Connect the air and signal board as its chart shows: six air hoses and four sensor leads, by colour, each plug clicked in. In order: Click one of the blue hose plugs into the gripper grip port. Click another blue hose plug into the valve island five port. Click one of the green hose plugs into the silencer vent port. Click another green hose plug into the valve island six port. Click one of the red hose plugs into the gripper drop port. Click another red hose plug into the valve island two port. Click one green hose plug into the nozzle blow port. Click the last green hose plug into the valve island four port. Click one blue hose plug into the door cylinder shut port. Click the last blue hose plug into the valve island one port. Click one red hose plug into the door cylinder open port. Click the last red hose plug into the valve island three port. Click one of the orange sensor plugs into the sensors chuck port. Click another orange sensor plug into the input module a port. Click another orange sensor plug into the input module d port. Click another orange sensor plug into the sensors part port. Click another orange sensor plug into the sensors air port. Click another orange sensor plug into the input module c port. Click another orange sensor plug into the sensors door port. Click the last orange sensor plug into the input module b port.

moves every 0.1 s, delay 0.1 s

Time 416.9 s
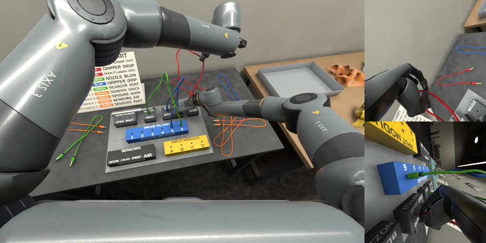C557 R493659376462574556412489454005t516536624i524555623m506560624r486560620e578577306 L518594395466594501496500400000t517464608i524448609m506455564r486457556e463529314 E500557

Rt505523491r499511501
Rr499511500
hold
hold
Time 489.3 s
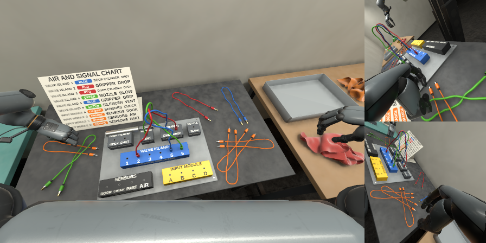C557 R615603304500600500436500577024t517526624i525567625m506567625r486568621e608510216 L370655322500600500401500512008t517471608i525437608m506456574r487460566e376545275 E500557

L498526501e503524502
L499517500e501518499
L500508500
hold
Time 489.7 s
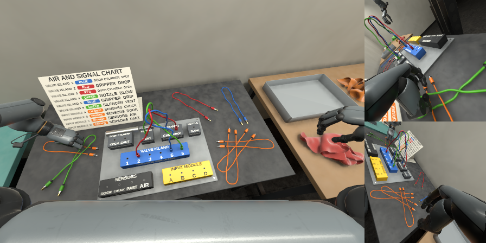C557 R615603304500600500436500577024t517526624i525567625m506567625r486568621e608510216 L370665323500600500401500512008t517471608i525437608m506456574r487460566e377557276 E500557

hold
hold
L502509500500497500500
L505518501500495500500e502514499
L506521501500495500500e502518498
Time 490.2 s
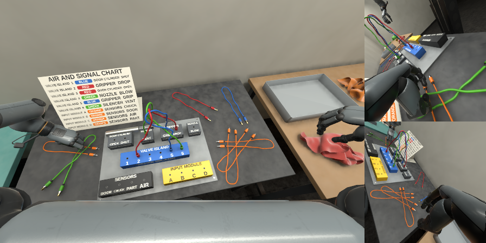C557 R615603304500600500436500577024t517526624i525567625m506567625r486568621e608510217 L370667323500600500401500510008t517471608i525437608m506456574r487460566e378558277 E500557

L505519501500496500500e502518498
L503516501500497500500e503516499
L502513501500498500500e504513501
L501510500e503510499
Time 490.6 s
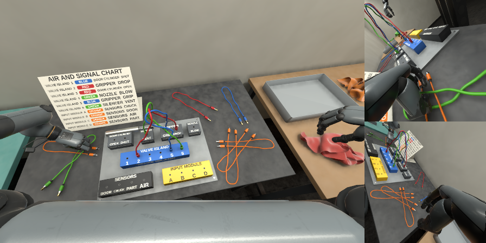C557 R615603304500600500436500577024t517526624i525567625m506567625r486568621e608510216 L372675324500600499400500504008t517471608i525437608m506456574r487460566e379566276 E500557

L501507500e501508498
hold
hold
L499500500
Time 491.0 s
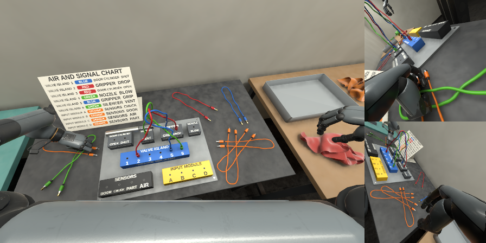C557 R615603304500600500436500577024t517526624i525567625m506567625r486568621e608510216 L372678324500600499400500503008t517471608i525437608m506456574r487460566e380569276 E500557

hold
hold
hold
Lt500497500i500502500
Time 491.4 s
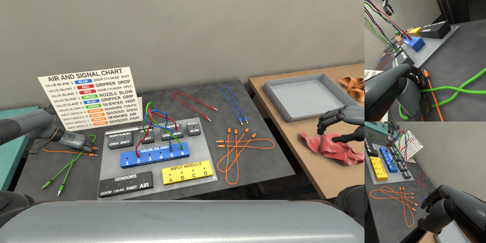C557 R615603304500600500436500577024t517526624i525567625m506567625r486568621e608510216 L372678324500600500400500503008t517471608i525437608m506456574r487460566e380570276 E500557

Lt500495500i500504500
Lt500495500i500504500
Li500504500
Lt500498500i500504500
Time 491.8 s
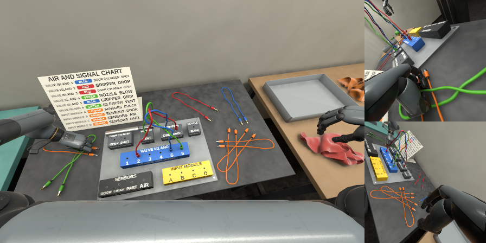C557 R615603304500600500436500577024t517526624i525567625m506567625r486568621e608510216 L372678324500600500400500503002t517467608i525440609m506456574r487460566e380570276 E500557

Lt500498500i500504500
Lt500497500i500504500
Lt500497500i500504500
Lt500496500i500505500
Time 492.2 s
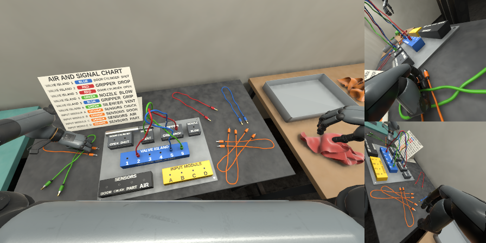C557 R615603304500600500436500577024t517526624i525567625m506567625r486568621e608510216 L372678324500600500400500503000t518465608i525444609m506456574r487460566e380570276 E500557

Lt500495500i500505500
Lt500499499i500502499
Lt500495497i500504497
Lt500492496i499507496m500500497r500500497
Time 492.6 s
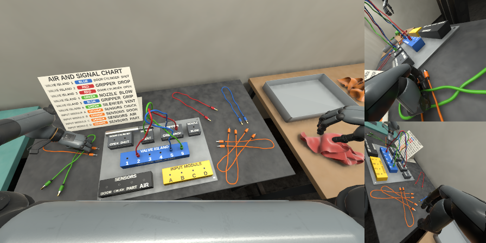C557 R615603304500600500436500577024t517526624i525567625m506567625r486568621e608510216 L372678324500600500400500503000t518464609i525446610m506456574r487460566e380569276 E500557

Lt501491496i500508496
Lm500500497r500500497
Lm500500497r500500497
Lm500500497r500500497
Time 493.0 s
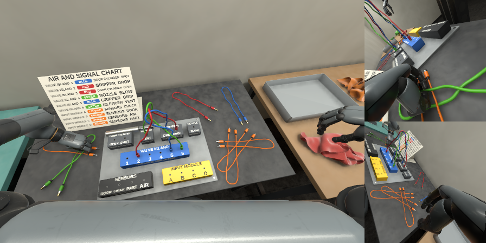C557 R615603304500600500436500577024t517526624i525567625m506567625r486568621e608510216 L372678324500600500400500503000t518463608i524447609m506456572r487460563e380570276 E500557

Lm500500497
Lm500500497r500500497
Lm500500497
Lm500500497r500499497
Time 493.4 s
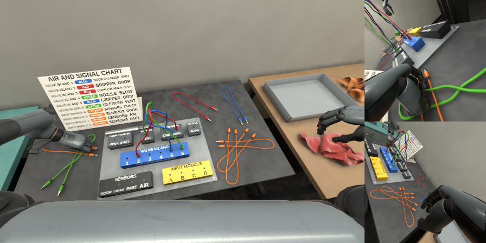C557 R615603304500600500436500577024t517526624i525567625m506567625r486568621e608510216 L372678324500600500400500503000t518463608i524447609m506456568r487460560e380570276 E500557

Lm500500497
hold
Lr500499499
hold
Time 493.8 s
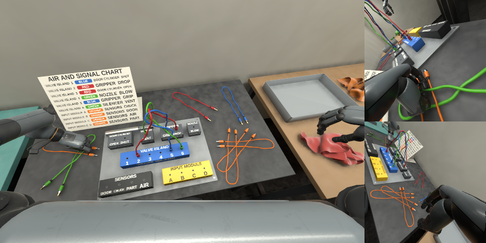C557 R615603304500600500436500577024t517526624i525567625m506567625r486568621e608510216 L372678324500600500400500503000t518463608i524447609m506456564r487459557e380570276 E500557

L500499500m500499499r500499499
L500496500
L500492500501500500500r500499500
L500487500
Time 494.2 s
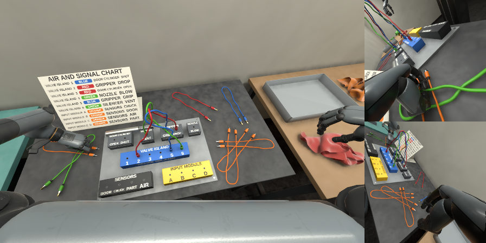C557 R615603304500600500436500577024t517526624i525567625m506567625r486568621e608510216 L372677324500600500400500503000t518463608i524447609m506455563r486458556e379569275 E500557

L499482499502500500500
L499475499503500500500
L499469499503500499500
L499462499504500499500
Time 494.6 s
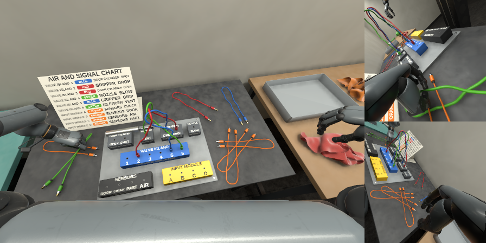C557 R615603304500600500436500577024t517526624i525567625m506567625r486568621e608510216 L372668324500600503400500503000t518463608i524447609m506455563r486457557e376561271 E500557

L499458499505500500500
L498454499505500500500e494465480
L498452498505500499500e497464481
L498451499506498499500
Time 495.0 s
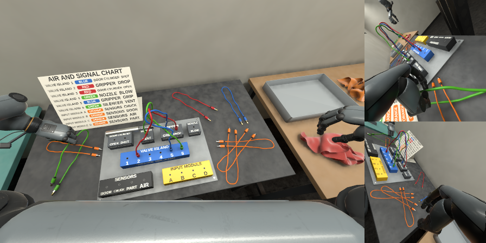C557 R615603304500600500436500577024t517526624i525567625m506567625r486568621e608510216 L371649323500599511400499503000t518463608i524447609m506455563r486457557e372547262 E500557

L498451499506497499500
L498451498505496499500
L498450498504494500500
L498450498503492500500
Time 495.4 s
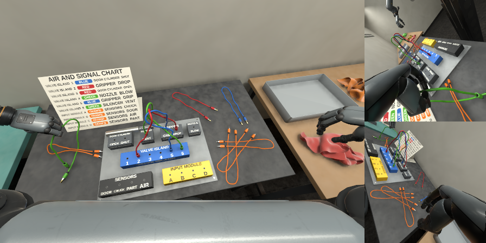C557 R615603304500600500436500577024t517526624i525567625m506567625r486568621e608510217 L371628323499598519400500498000t518463608i524447609m506455563r486457557e372533252 E500557

L498451498503490500500
L497451497503488500500
L497451497503487500500
L498451497503486500500
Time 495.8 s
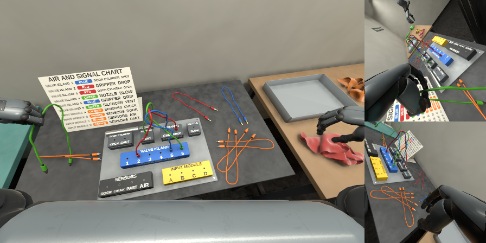C557 R615603304500600500436500577024t517526624i525567625m506567625r486568621e608510217 L369606322495597524402499481000t518463608i524447609m506455563r486457557e376520240 E500557

L498450498503485500500e513487469
L498450498502485500500e511496467
L498450497502485501500e510501468
L497451497502485501500e509504470
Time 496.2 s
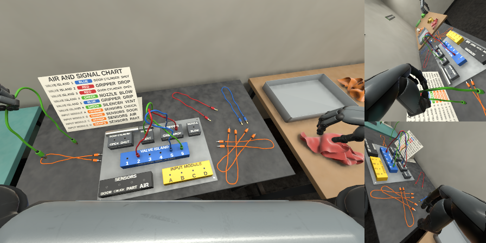C557 R615603304500600500436500577024t517526624i525567625m506567625r486568621e608510217 L368584321489596526409500460000t518463608i524447609m506455563r486457557e382513227 E500557

L497452498503486501500e507508474
L498456498502487501500e505509479
L498460498502488501500e503510484
L499467499502490501500e502508489
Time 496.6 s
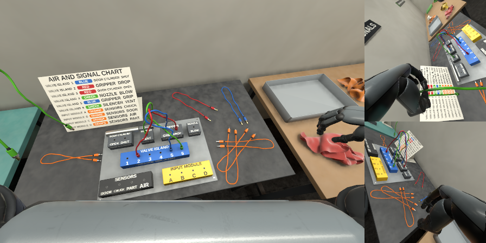C557 R615603304500600500436500577024t517526624i525567625m506567625r486568621e608511217 L367564320481595526419500441000t518463608i524447609m506455563r486457557e385516215 E500557

L499474499501492501500e502504494
L499480500501494501500e501502497
L499485500501496500500e500502498
L500492500500498500500e500501499
